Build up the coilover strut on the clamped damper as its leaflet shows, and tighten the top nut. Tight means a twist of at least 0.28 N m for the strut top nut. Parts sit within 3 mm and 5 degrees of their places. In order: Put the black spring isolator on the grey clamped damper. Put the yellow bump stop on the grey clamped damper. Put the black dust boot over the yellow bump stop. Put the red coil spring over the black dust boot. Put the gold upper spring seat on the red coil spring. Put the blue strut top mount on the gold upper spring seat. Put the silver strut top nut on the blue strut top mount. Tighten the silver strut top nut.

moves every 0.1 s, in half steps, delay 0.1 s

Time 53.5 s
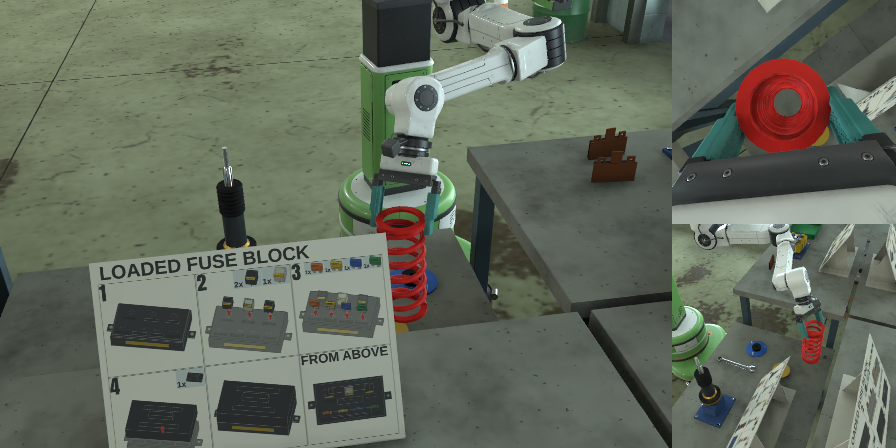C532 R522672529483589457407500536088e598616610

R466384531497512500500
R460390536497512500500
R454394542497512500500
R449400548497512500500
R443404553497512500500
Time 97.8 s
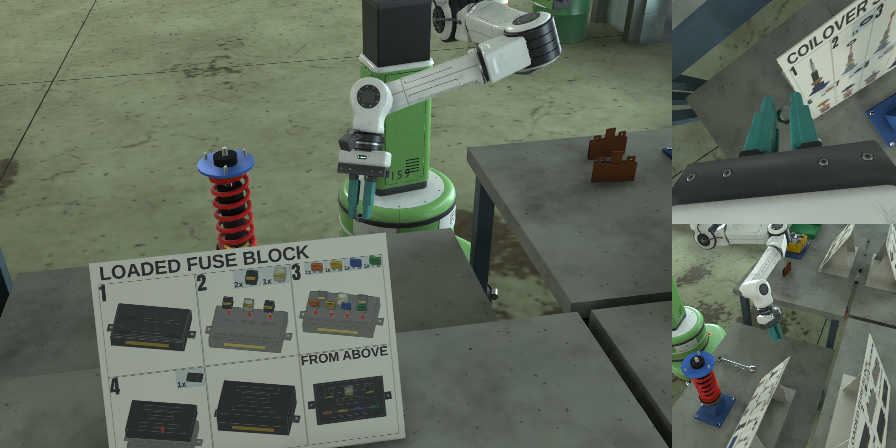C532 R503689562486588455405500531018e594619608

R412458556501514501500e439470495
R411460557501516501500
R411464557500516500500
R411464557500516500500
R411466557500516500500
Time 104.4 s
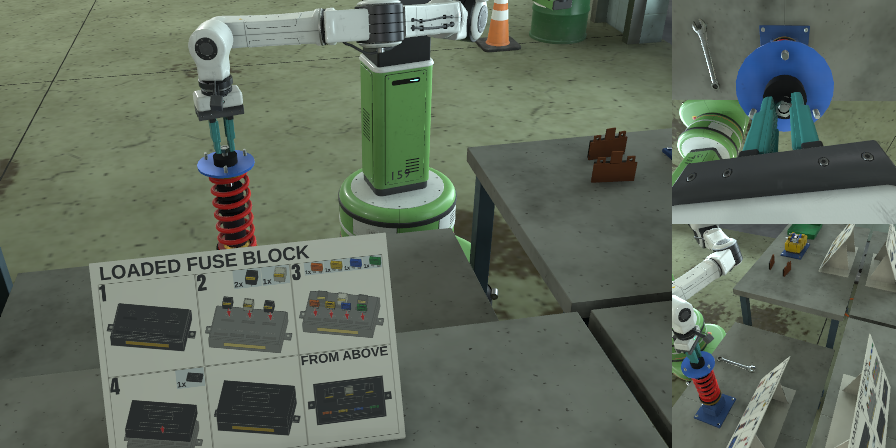C532 R435673608500600500405500468019e519612624

R500500500499510501500
R500500500499534501500
R500500500500562500500
R500500500500588500500
R500500500500602500500
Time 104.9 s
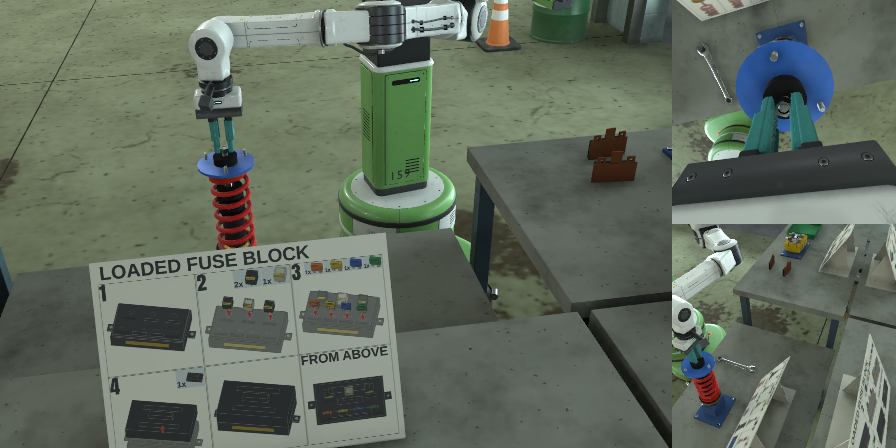C532 R435673608500600500400500500018e519613623

R500500500501608499500
R500500500501610499500
R499500501500610500500
R500500500500608500500
R500500500500608500500
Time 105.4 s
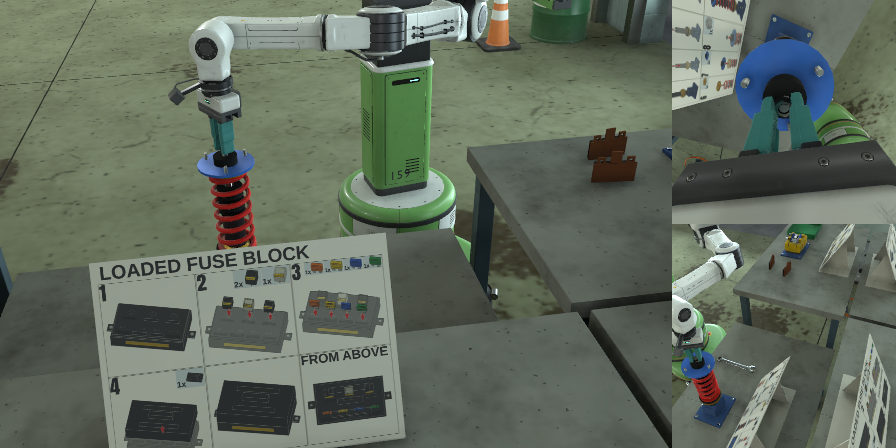C532 R435674608500600500454500589018e520616622

R500500500500610500500
R500500500499610499500
R499500501499610499500
R499500501500610497500
R500500500501608499500
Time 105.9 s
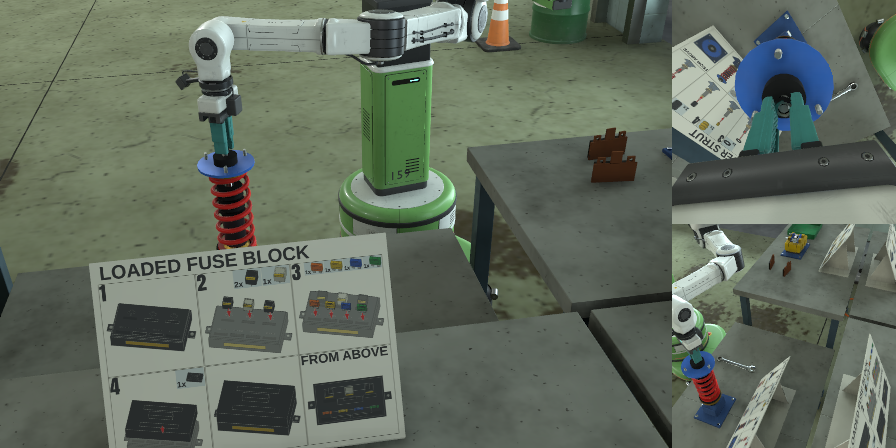C532 R435674608500600500550500587018e519618622

R500500500500608500500
R500500500500610500500
R500500500500610500500
R499500501500610500500
R499502501500610497500
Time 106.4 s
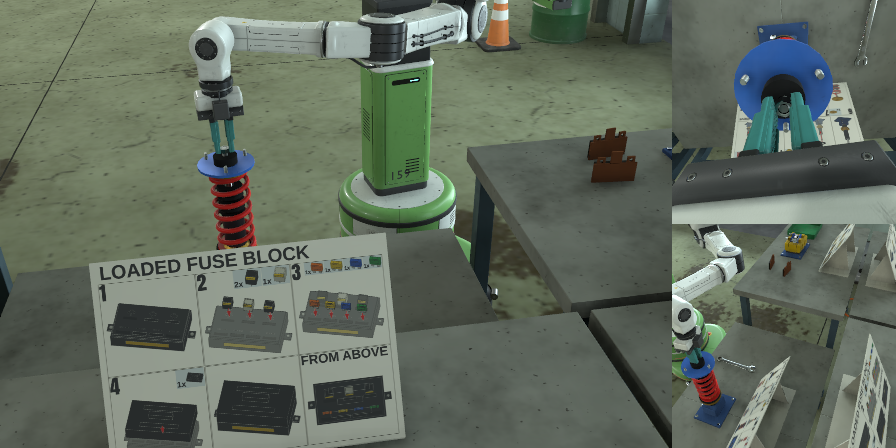C532 R435674608500600500599500514018e520620622

R499502501499608499500
R500502500500608500500
R500502500501610499500
R500502500500610497500
R499502501500602500500
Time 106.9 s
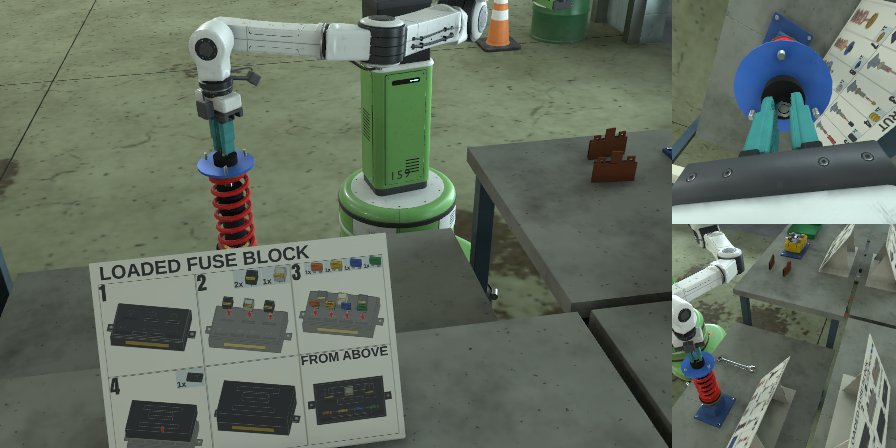C532 R435674608500600500557500418018e519621622

R499502501500586500500
R500502500500562500500
R499502501500532500500
hold
hold
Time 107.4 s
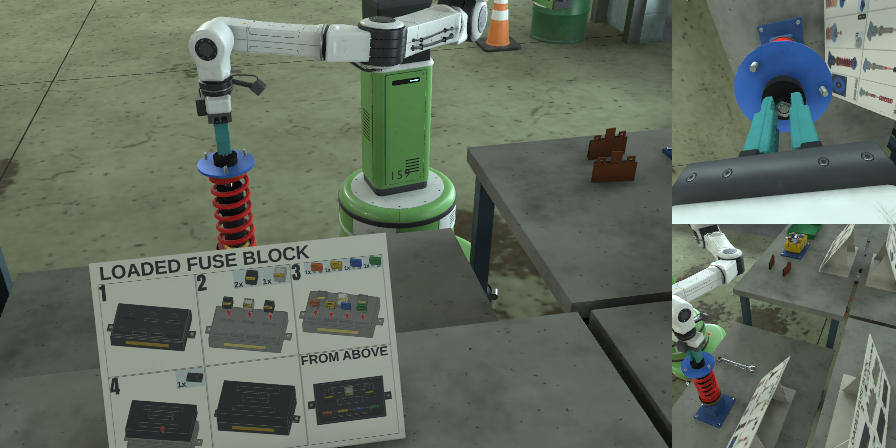C532 R435674608500600500514500401018e519622622

R500502500500500500510
R500502500500500500509
hold
hold
hold
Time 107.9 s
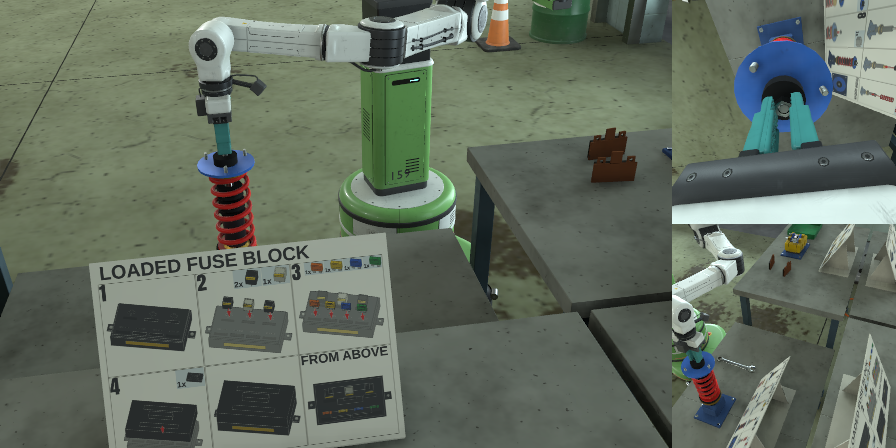C532 R435674608500600500513500401019e519622622

R499500501
R499498501500498500500
R500498500500478500500
R500498500500452500500
R500500500500424500500
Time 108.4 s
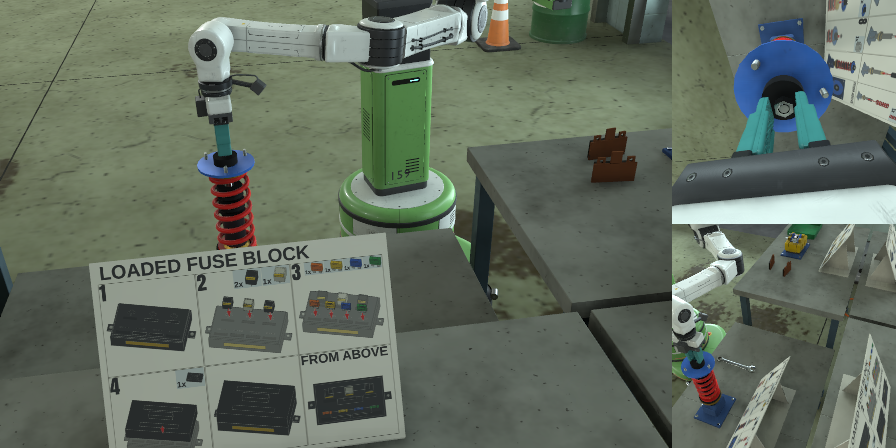C532 R435674608500600500525500403027e519622622

R500500500499404501500
R500500500499394501500
R500498500500392500500
R500498500500392500500
R501500501500392500500
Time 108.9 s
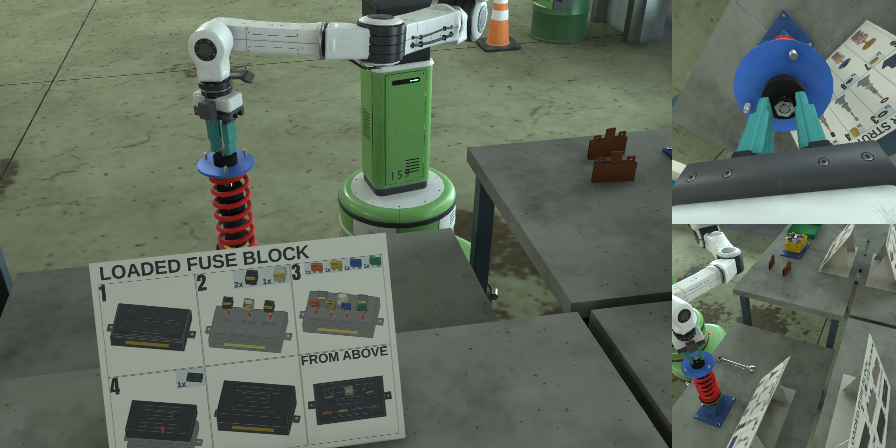C532 R434674608500600500595500468027e519620622

R501500501501392501500
R500500500500392503500e500500497
R500498500499394501500
R500500500500394500500
R500500500500392500500
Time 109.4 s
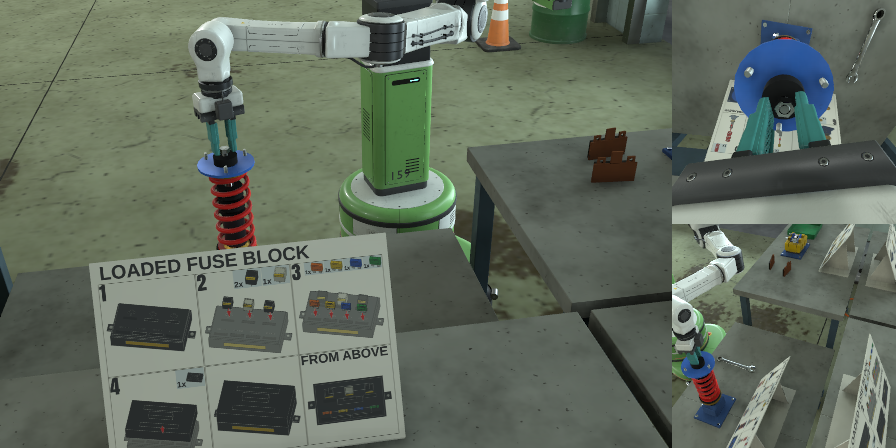C532 R435674608500600500579500561027e519619622

R500500500499392501500
R500498500499392501500
R500498500500392500500
R500500500501392501500
R501500501500392503500
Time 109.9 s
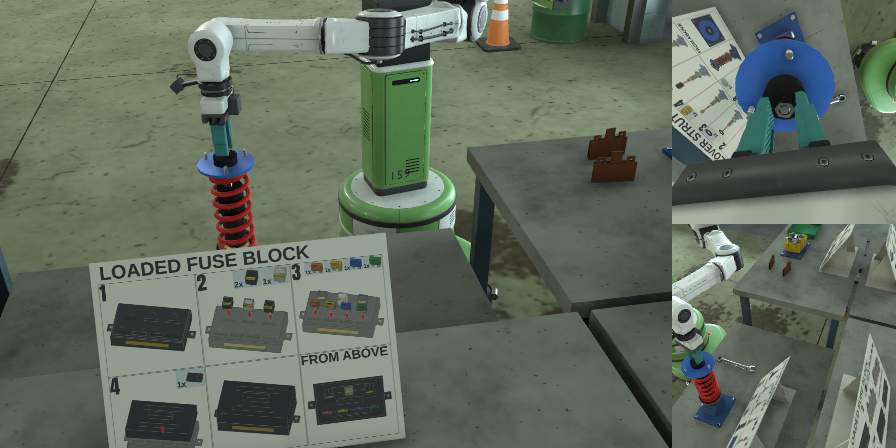C532 R434674608500600500492500600027e519617623

R503498500499392501500
R500498500500392500500
R499498501500392500500
R499500501500392500500
R500500500499392501500
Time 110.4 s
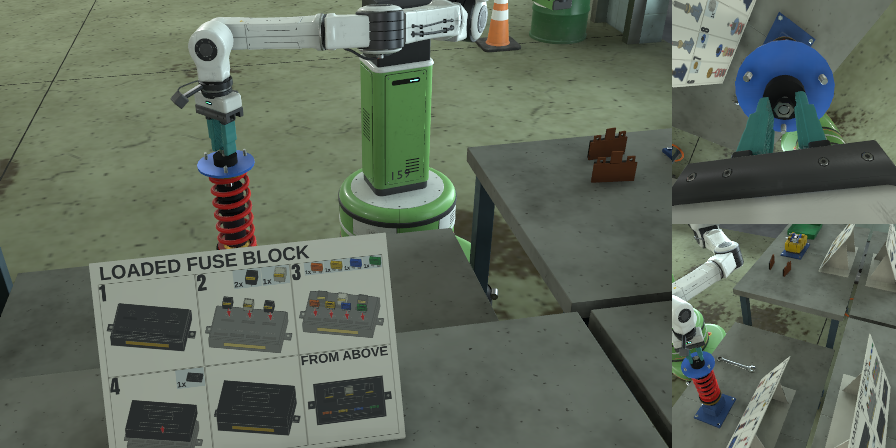C532 R434674608500600500412500547027e519614623

R501500499499392501500
R501498499500392500500
R499500501500394500500
R499498501500406500500
R501498501500424500500e503498500
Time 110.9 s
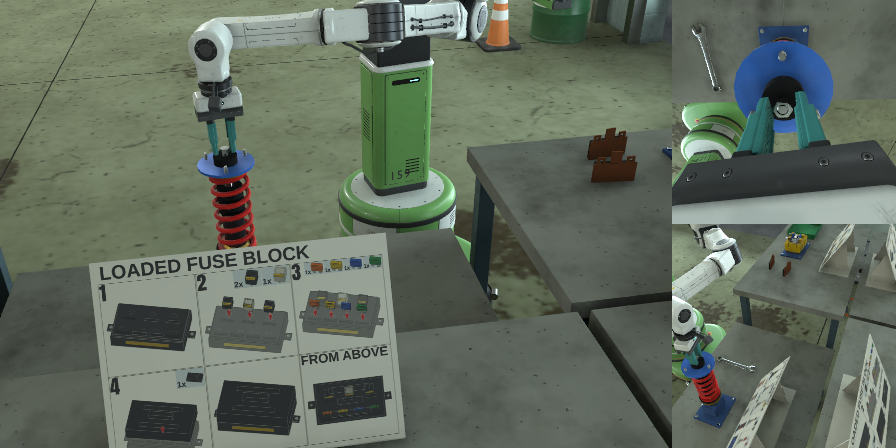C532 R434674608500600500407500462027e519612624

R500498500499454501500
hold
R500500500500498500500
R500500500500500500473
hold
hold
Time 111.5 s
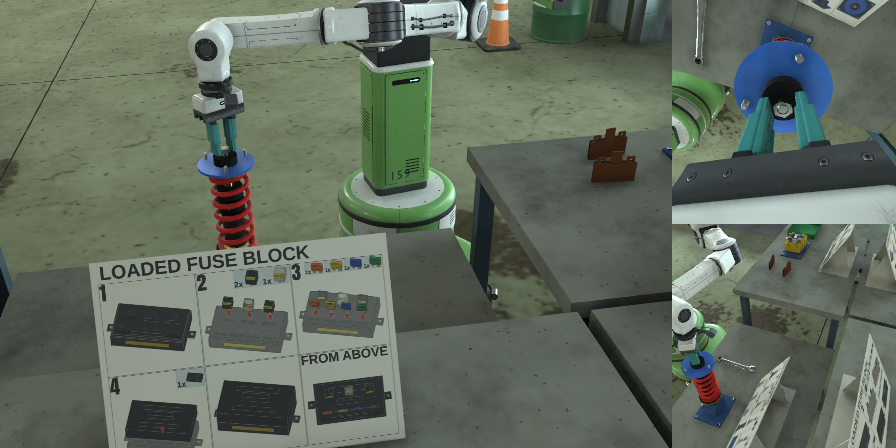C532 R434674608500600500422500438027e519612624

hold
R501498501
hold
R500498500500502500500
R499498499500522500500
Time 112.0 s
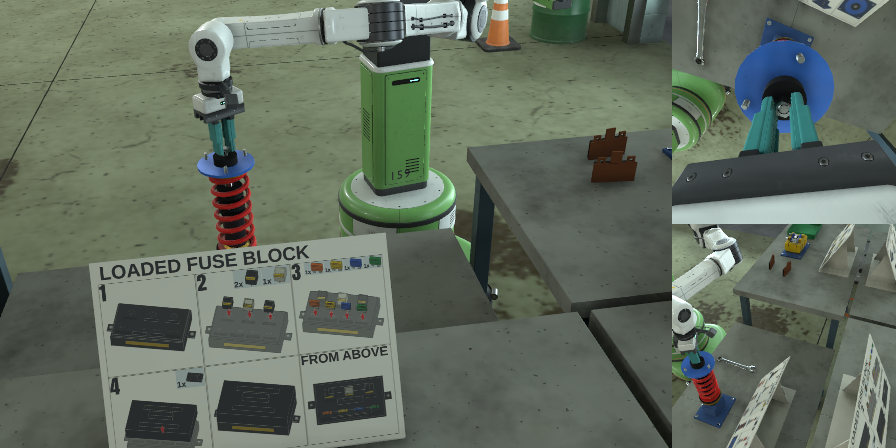C532 R435674608500600500421500438018e519611624

R499498499500548500500
R499498499500574500500
R500498500500594500500
R499498499500606500500
R499498499501608499500
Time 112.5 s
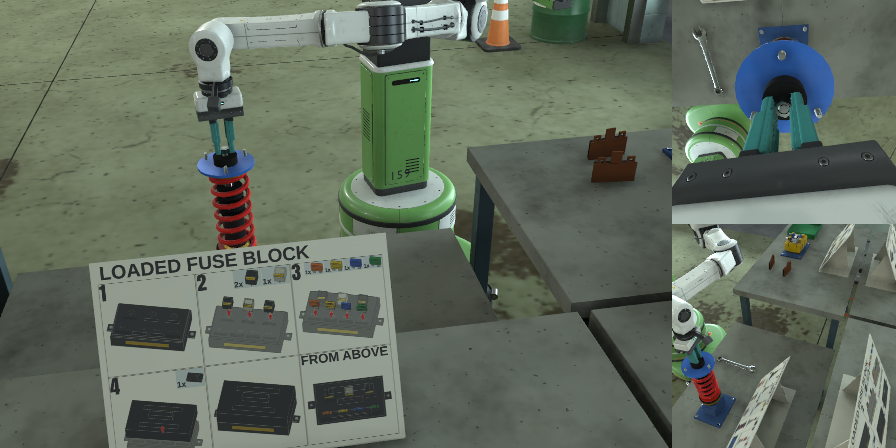C532 R435674608500600500401500483018e519613623

R499498499501608499500
R499498499500608500500
R499498499500608500500
R499498499500608500500
R499498499500608500500
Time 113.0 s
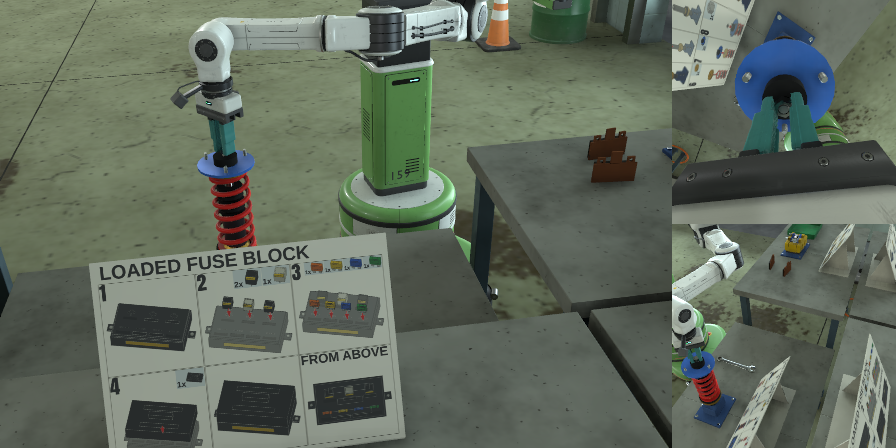C532 R435674608500600500432500573018e519616623

R497498500500608500500
R497498500500608500500
R497498500500608500500
R497498500500608500500
R497498500500608500500
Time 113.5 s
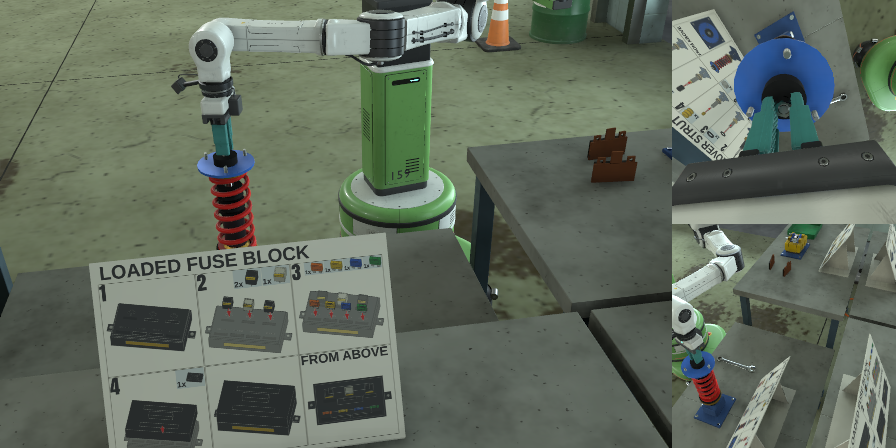C532 R435674608500600500523500597018e520618622

R499498501500608500500
R499498501500608500500
R499498501499608499500
R499498501499606499500
R499498501501606499500
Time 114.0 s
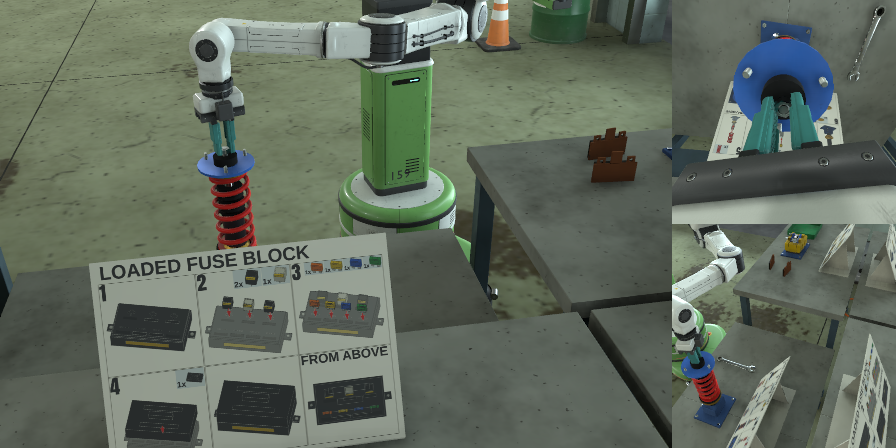C532 R435674608500600500597500525018e520620622

R499498501501608499500
R499498501500608500500
R499498501499608499500
R499498501499606499500
R499498501501606499500
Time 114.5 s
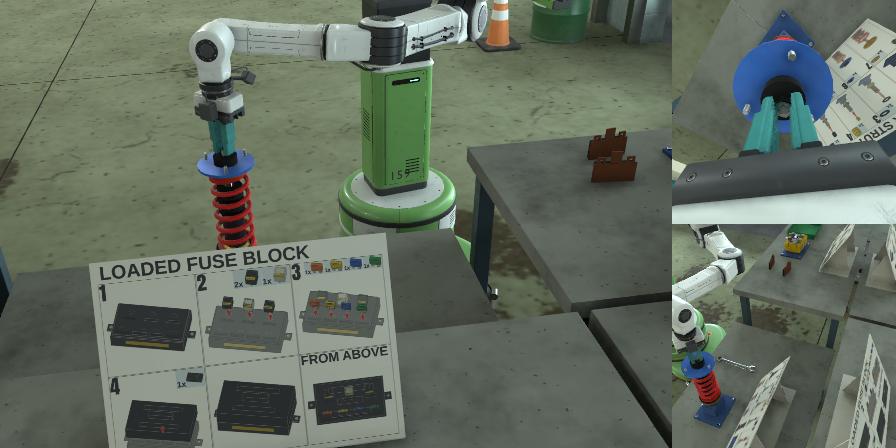C532 R435674608500600500574500433018e520621621

R500498500501594499500
R500498500499574499500
R500498500500546500500
hold
hold
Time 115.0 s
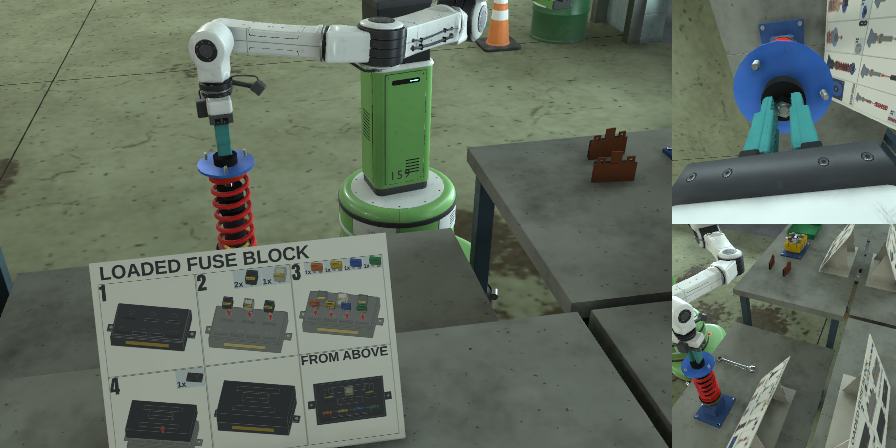C532 R435674608500600500519500402018e519622622

hold
R500498500500500500510
R500498500500500500509
hold
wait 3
R499500501500490500500
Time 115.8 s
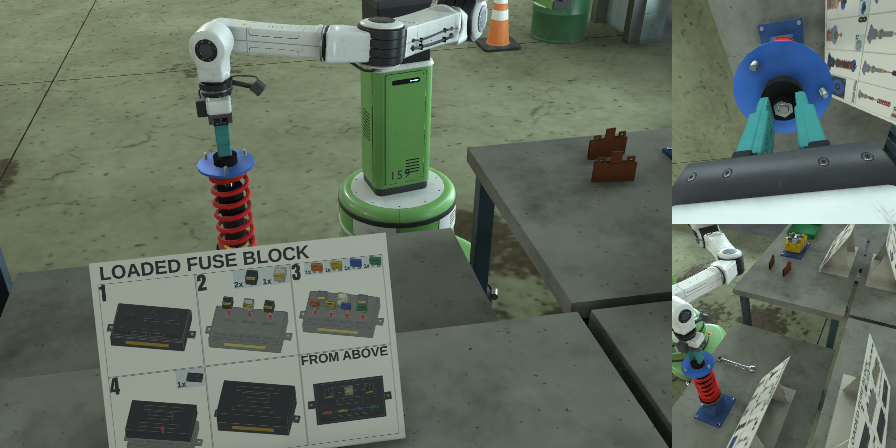C532 R435674608500600500518500402027e519622622

R499500501500466500500
R500500500500438500500
R501500501499414501500
R501500501499400501500
R500498500500394500500
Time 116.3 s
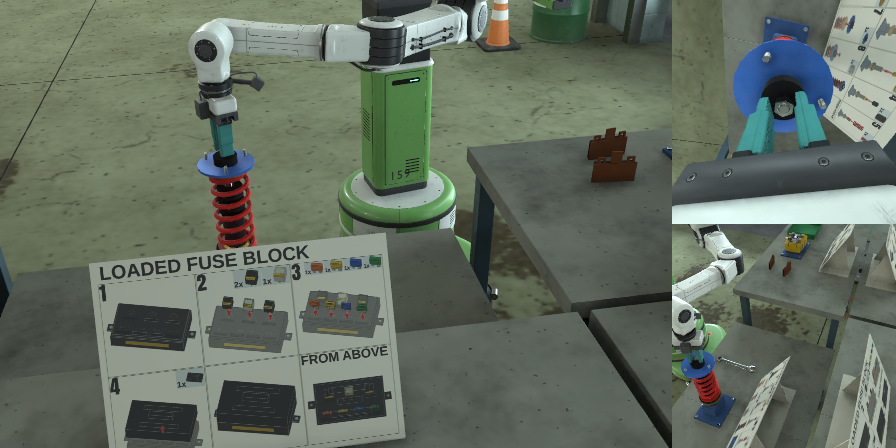C532 R434674608500600500563500423027e520621622

R500498500500392500500
R500500500500392500500e499502501
R500500500500392500500
R500500500500392500500
R501498501499392501500
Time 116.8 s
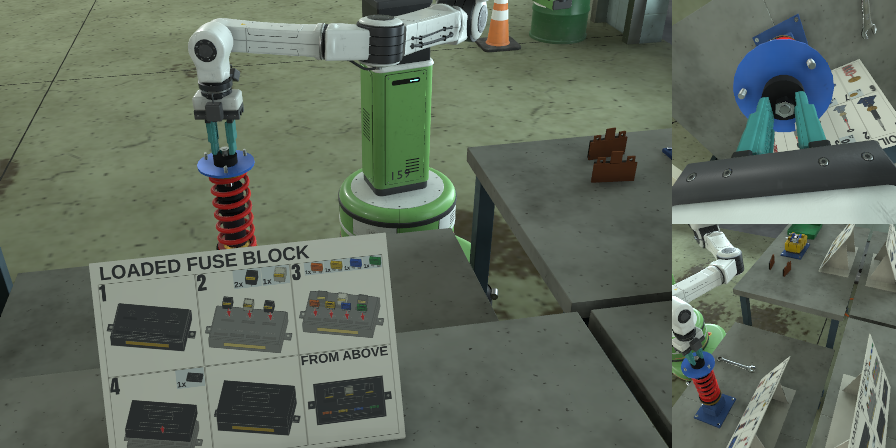C532 R434675608500600500600500501027e519621622

R501500501500392503500
R500500500500392503500
R500498500500392500500
R500498500500392500500
R500498500499392501500
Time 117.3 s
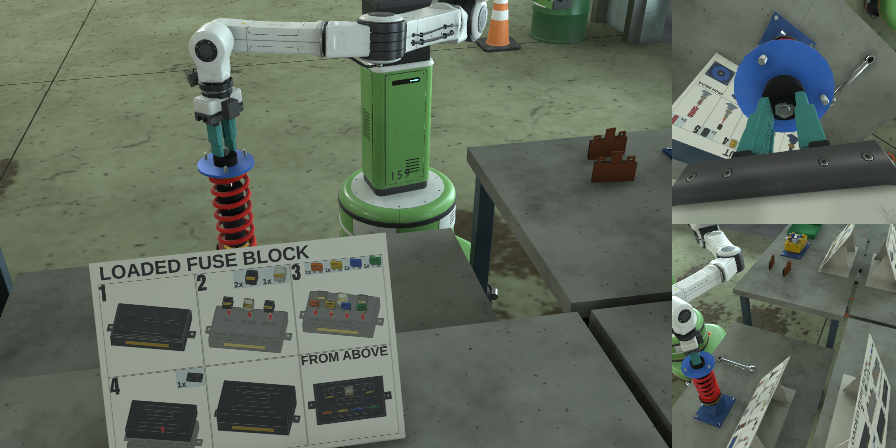C532 R435674608500600500554500584027e519619622

R500500500499392501500
R500500500500392500500
R500500500501392501500
R500498500500392503500
R500498500499392501500
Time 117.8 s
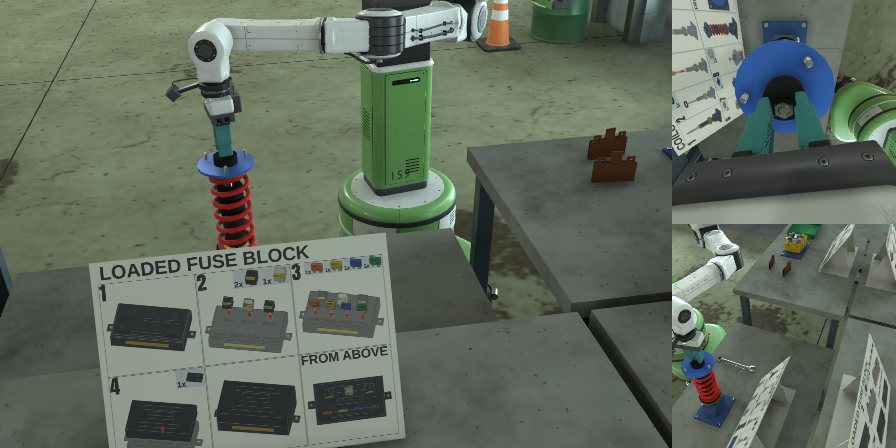C532 R434674608500600500459500591027e519617623

R500498500500392500500
R500500500500392500500
R501500501500392500500
R501500501499392501500
R500498500499392501500
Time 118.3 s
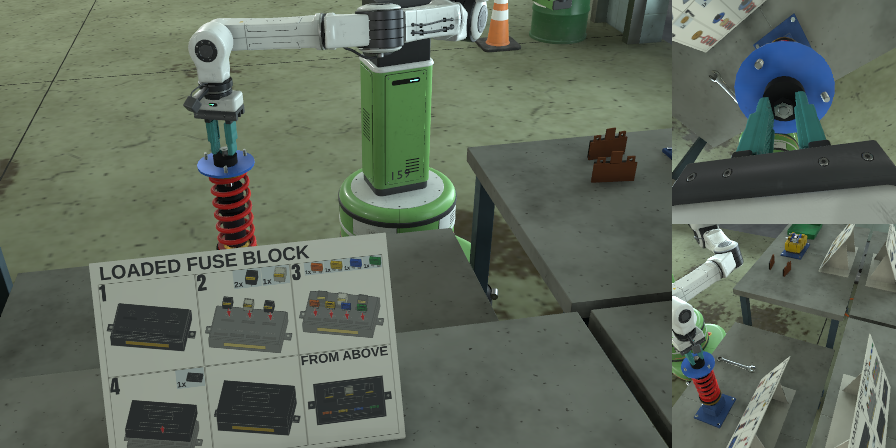C532 R434675608500600500401500515027e519614623

R500500500500400500500
R500498500500416500500
R500498500500438500500
R500498500500468500500
hold
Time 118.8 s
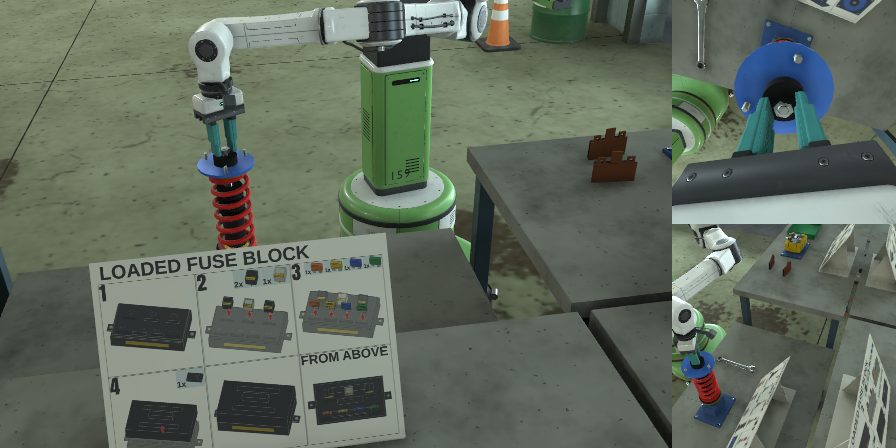C532 R434674608500600500423500436027e519611624

hold
R500500500500500500473
hold
hold
hold
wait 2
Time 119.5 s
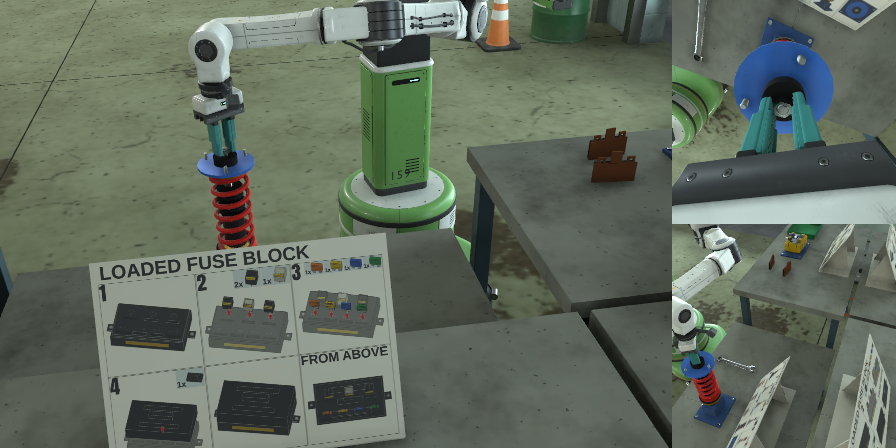C532 R435674608501600500424500435019e519611624

hold
hold
R500498500499510501500
R500498500500536500500
R500500500500564500500
R499500499500588500500
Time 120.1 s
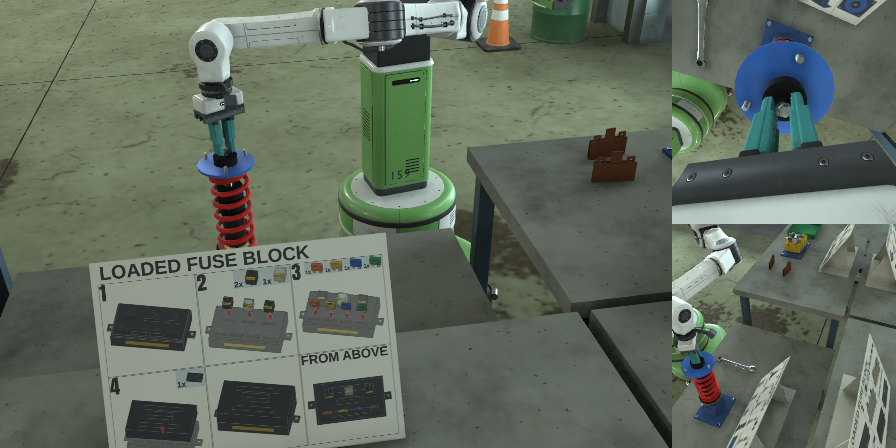C532 R435674608500600500417500444018e519612624

R500500500500602500500
R500500500500608500500
R500500500501608499500
R500500500501608499500
R500500500500610500500
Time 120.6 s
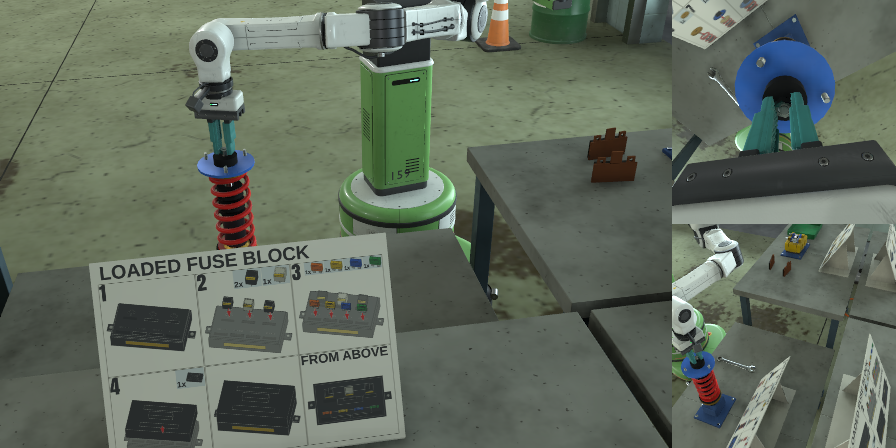C532 R435675608500600500408500540018e519615623

R500500500500610500500
R500500500501610499500
R499500501500610500500
R499500501499608499500
R500500500499608499500
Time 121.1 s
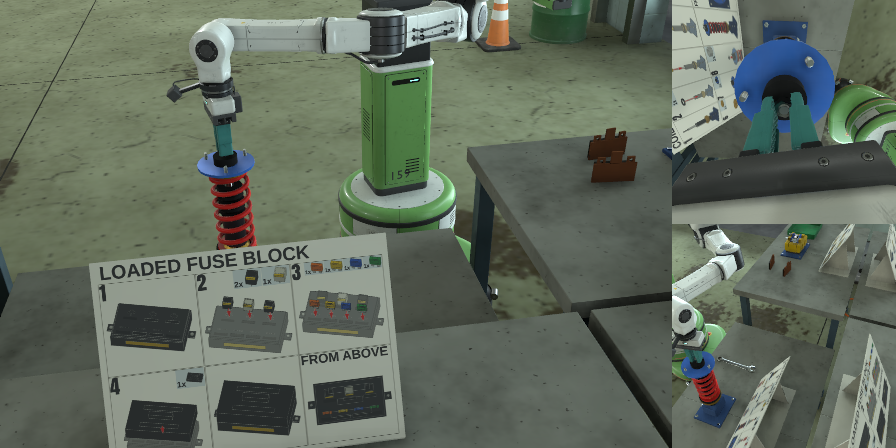C532 R435675608500600500475500597018e520617622

R500500500500610500500
R500500500501610499500
R500500500499610499500
R499500501499610499500
R499500501501608499500
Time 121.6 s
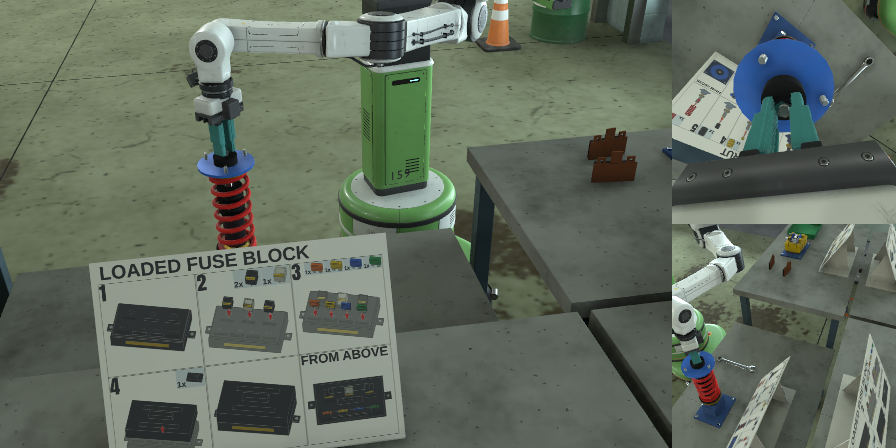C532 R435675608500600500575500566018e520619622

R499500501500608500500
R500500500500610500500
R500500500499610499500
R500500500499610499500
R499500501500610497500
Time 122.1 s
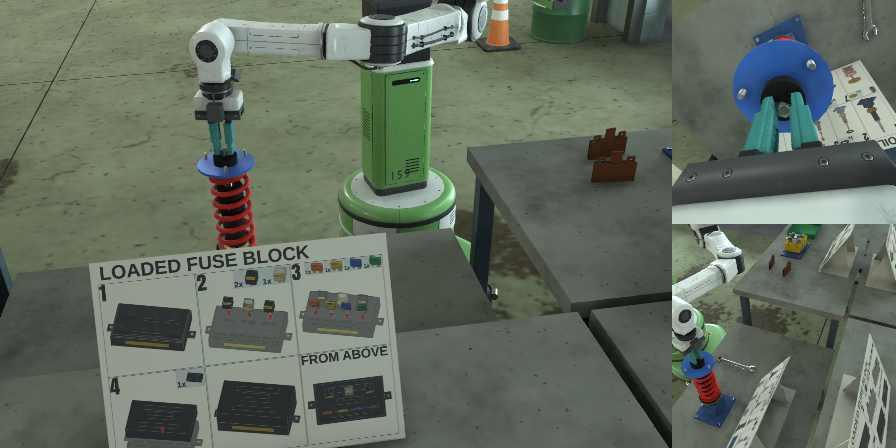C532 R435675608500600500598500482018e520620621

R499498501500610497500
R499498501500610500500
R500498500500602500500
R500498500499586499500
R499498501500562500500
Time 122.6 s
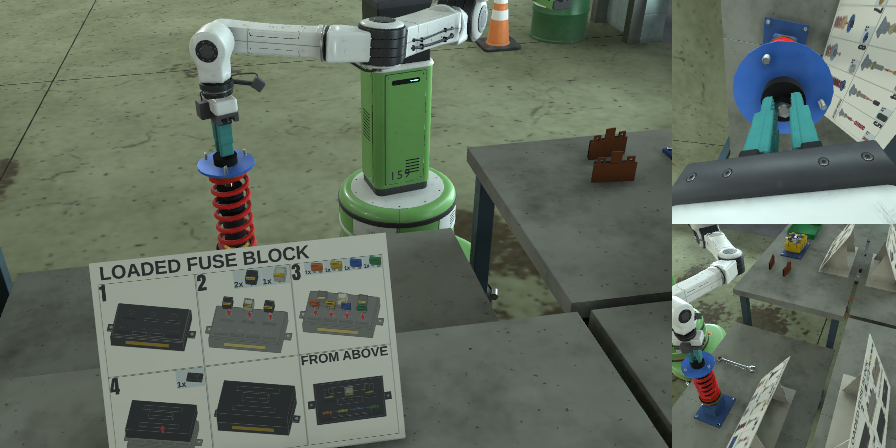C532 R435675608500600500532500405018e520622621

R499498501500532500500
hold
hold
R500498500500500500510
R500498500500500500509
hold
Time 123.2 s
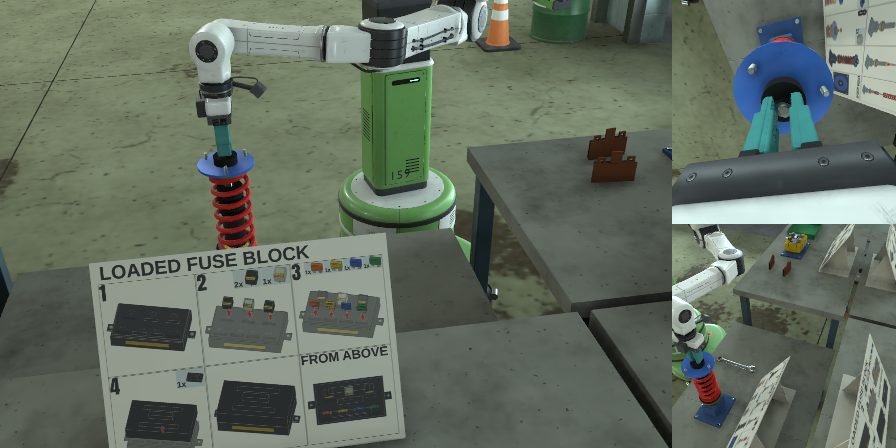C532 R435675608500600500511500401018e520622621

hold
hold
R499500501
R500500500500498500500
R500500500500478500500
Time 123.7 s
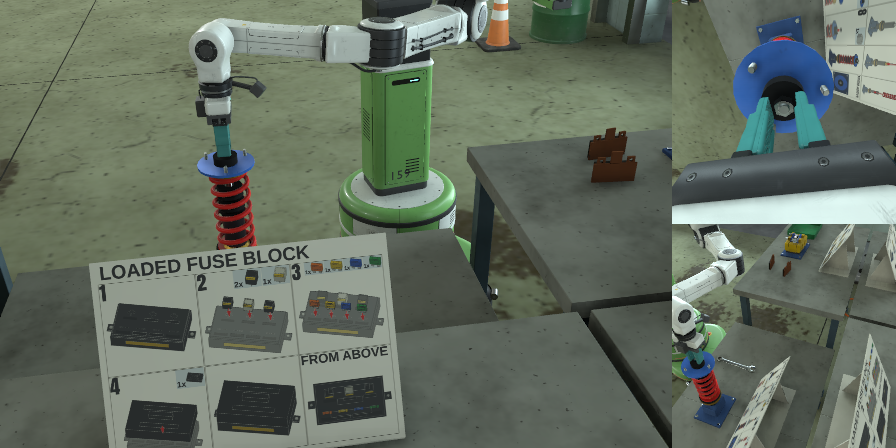C532 R434675608500600500511500401027e519622622

R500500500500452500500
R500500500500424500500
R500500500500404500500
R500498500500394500500e499500501
R501498501500392500500
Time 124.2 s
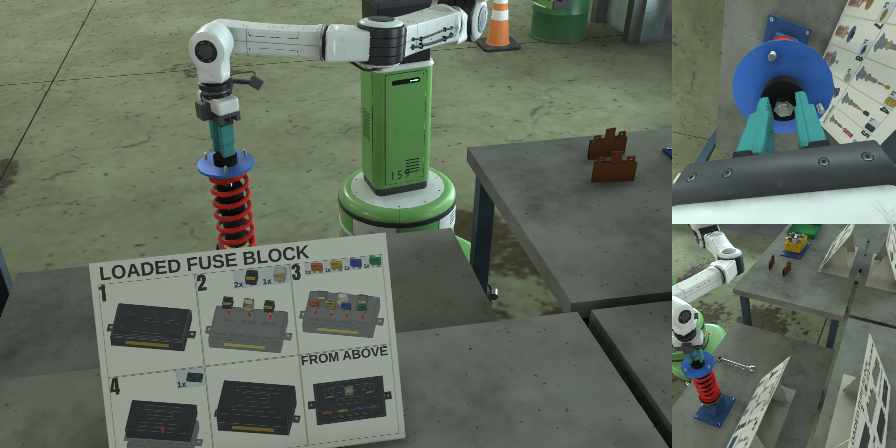C532 R434675608500600500566500425027e519621622

R501500501499392501500
R500500500499392501500
R500498500500392500500
R500498500500392500500
R500500500500394500500
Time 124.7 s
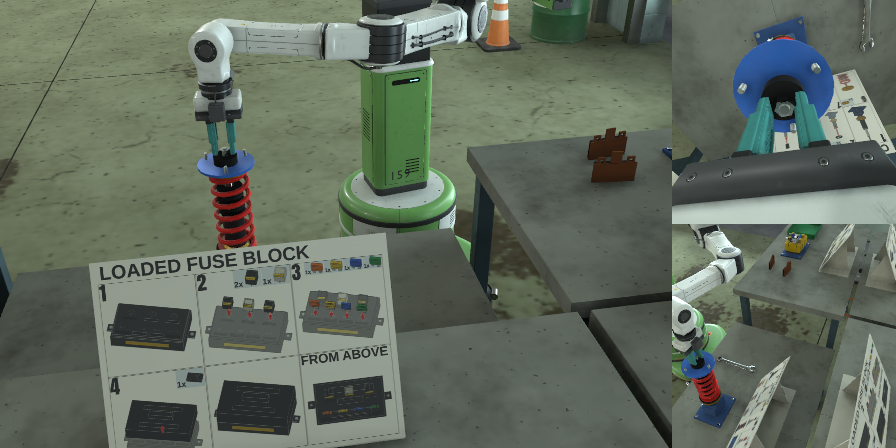C532 R435675608501600500597500524027e519620622

R500500500500394503500
R500500500500392503500
R500498500499392501500
R500498500500392500500
R501498501500392500500
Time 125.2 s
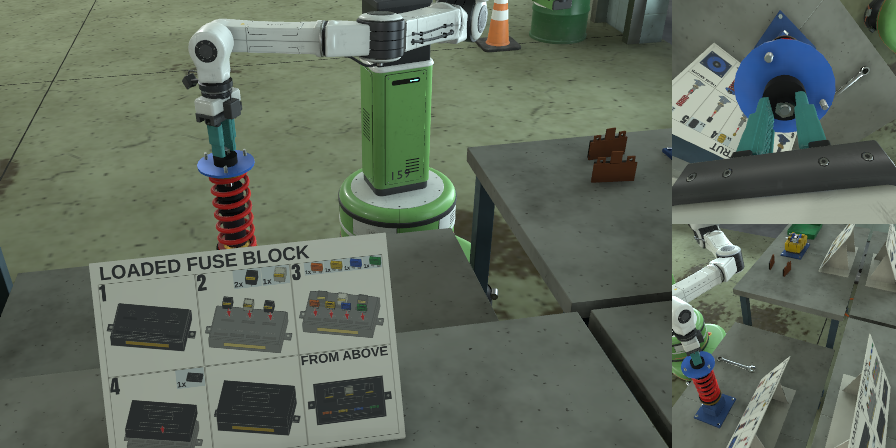C532 R434675608500600500533500594027e519618622

R500500500500392500500e501500501
R499500501499392501500
R500500500499392501500
R500500500499392501500
R500500500501392501500
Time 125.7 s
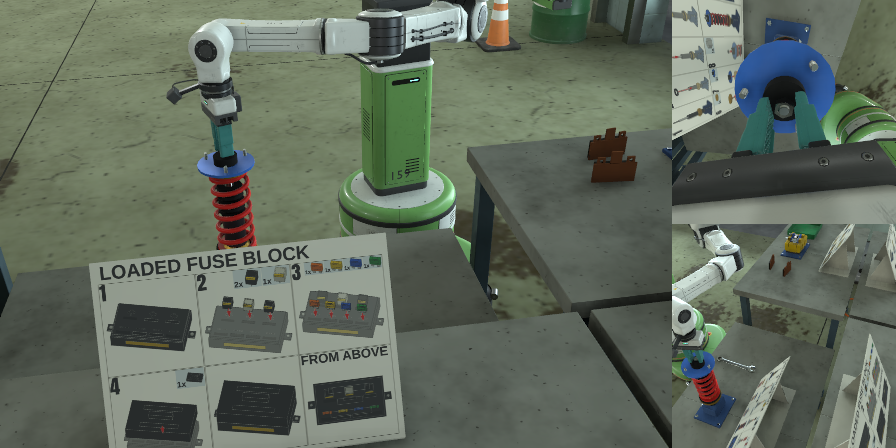C532 R434675608500600500439500579027e519617622

R501498501501392501500
R501498499499392501500
R500498500499392501500
R499500501500392500500
R501500501500394500500
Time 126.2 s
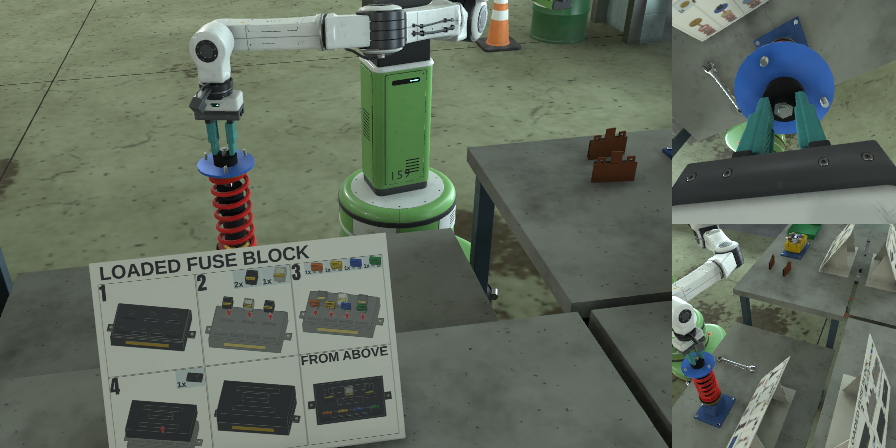C532 R434675608500600500400500492027e519614623

R500498500500406500500
R501498499500424500500
R499500501500454500500
hold
hold
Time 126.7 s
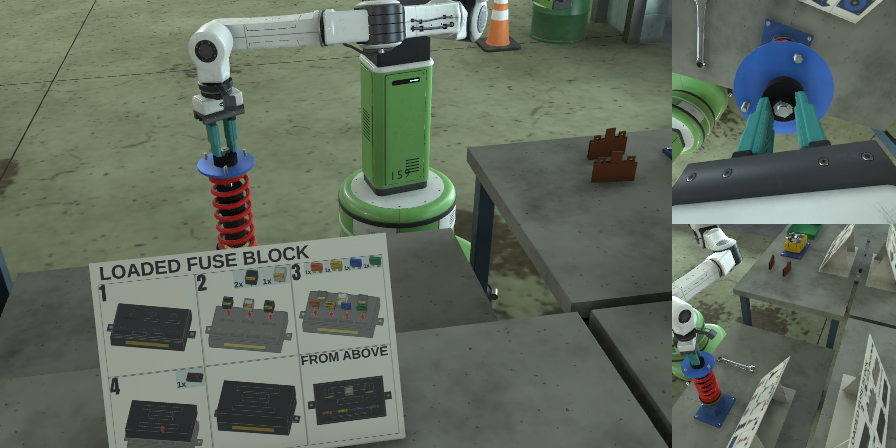C532 R434675608500600500420500440027e519612624

R501498499500500500473
hold
hold
hold
hold
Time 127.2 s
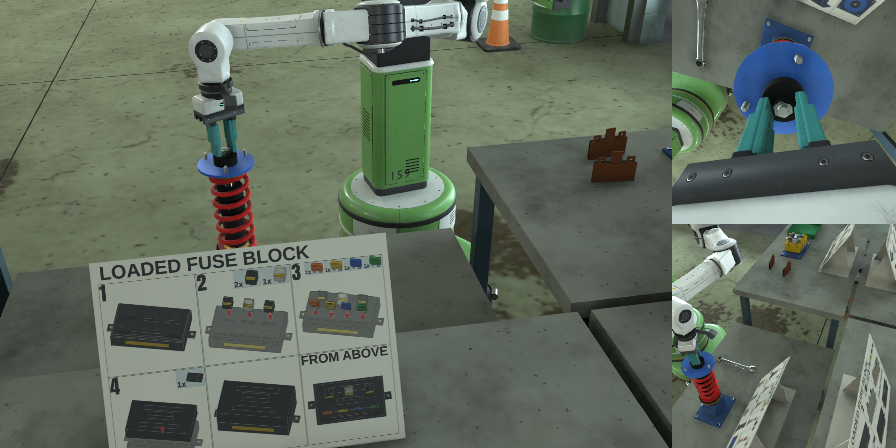C532 R435675608500600500420500440023e519612624

hold
R499500501499502501500
R499500501499522501500
R499500501500548500500
R499500501500574500500
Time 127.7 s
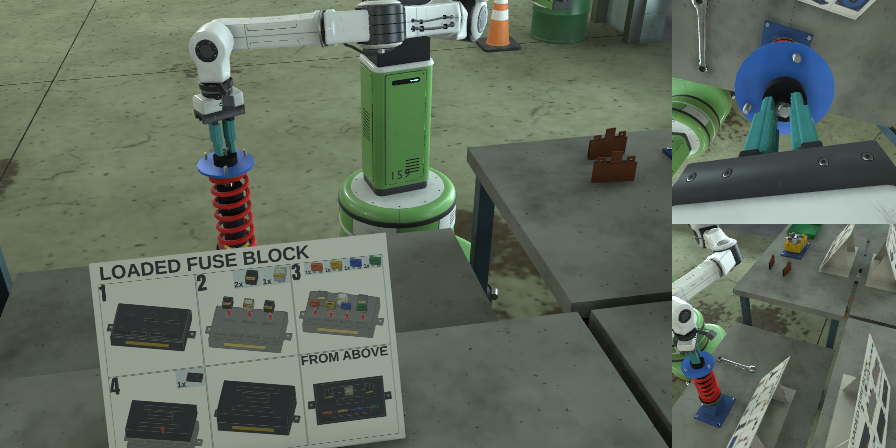C532 R435675608500600500411500454018e519613623

R499500501500594500500
R499500501501606499500
R499500501501608499500
R499500501500606500500
R500500500500606500500
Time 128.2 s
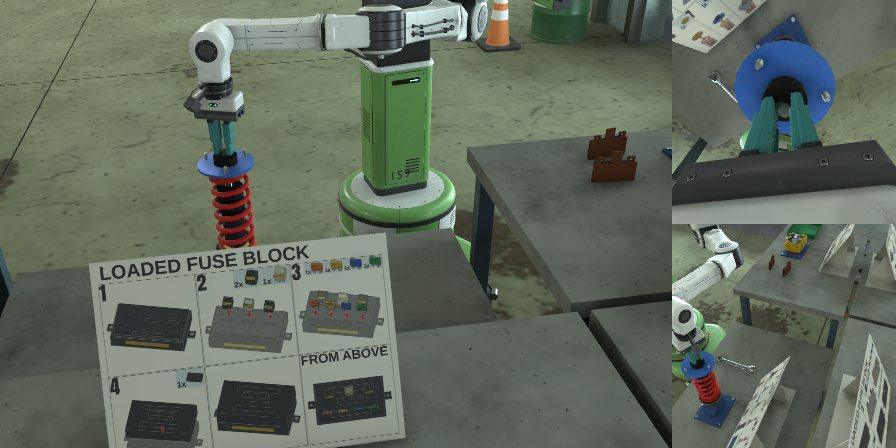C532 R435675608500600500410500544018e519615623

R500500500501608499500
R499500501501608499500
R499500501500608500500
R500500500500608500500
R500500500500606500500
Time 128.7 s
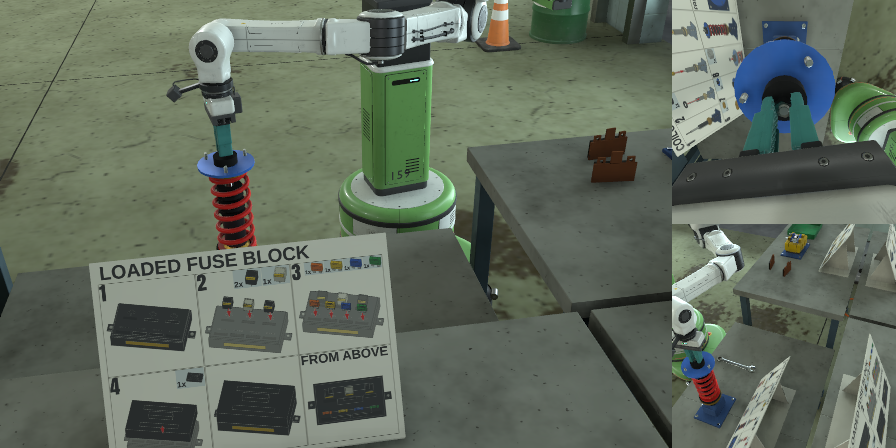C532 R435675608500600500487500599018e520618622

R500500500500606500500
R500500500499608499500
R500500500499608499500
R500500500500606497500
R500500500500606497500
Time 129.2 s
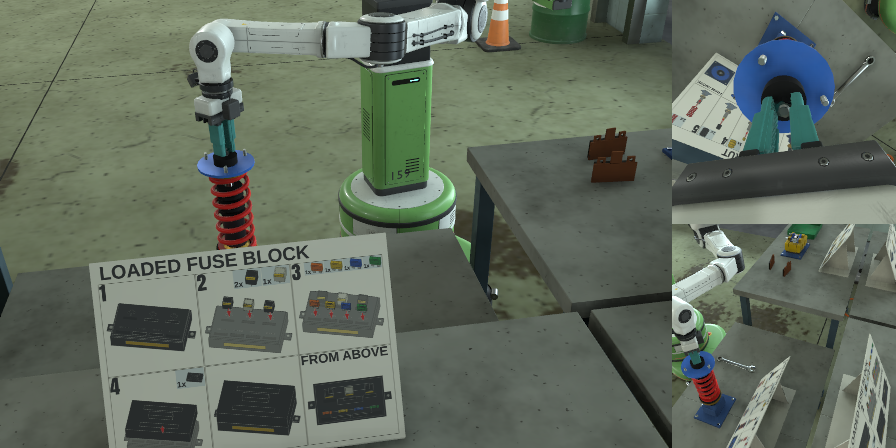C532 R435675608500600500575500566018e520620622

R500500500500608500500
R500500500500608500500
R499500499499606499500
R499500499501606499500
R499500499501608499500
